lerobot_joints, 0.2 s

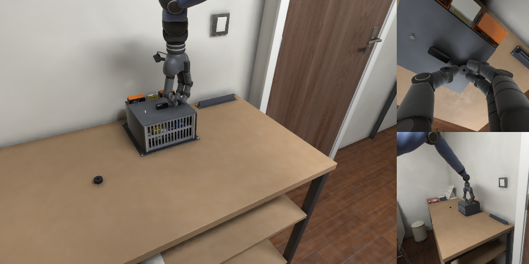R joints 113 10 -138 75 -54 30 -144, 948 -111 945, 3 -4 -100, 48 -87 5, 14, tips 0 -19 175, 15 18 177, -15 17 177. Torso joints 692. Base. Camera 187 274 1388, 70 -44 -56, -51 -86 4
{"j1.pos": 113.3, "j2.pos": 10.3, "j3.pos": -138.5, "j4.pos": 75.0, "j5.pos": -53.6, "j6.pos": 29.9, "j7.pos": -143.8, "grip.pos": 9, "thumb_x.pos": 0.0, "thumb_y.pos": -18.8, "thumb_z.pos": 175.3, "index_x.pos": 15.2, "index_y.pos": 18.0, "index_z.pos": 176.9, "middle_x.pos": -15.2, "middle_y.pos": 16.7, "middle_z.pos": 177.4, "t1.pos": 692.3, "forward.pos": 0.0, "left.pos": 0.0, "turn_left.pos": 0.0}

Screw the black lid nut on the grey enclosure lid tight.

{"j1.pos": 110.6, "j2.pos": 11.3, "j3.pos": -133.1, "j4.pos": 72.0, "j5.pos": -60.7, "j6.pos": 28.5, "j7.pos": -121.1, "grip.pos": 0, "thumb_x.pos": 0.0, "thumb_y.pos": -1.8, "thumb_z.pos": 168.3, "index_x.pos": 15.2, "index_y.pos": 5.0, "index_z.pos": 172.9, "middle_x.pos": -15.2, "middle_y.pos": 3.7, "middle_z.pos": 172.4, "t1.pos": 692.3, "forward.pos": 0.0, "left.pos": 0.0, "turn_left.pos": 0.0}
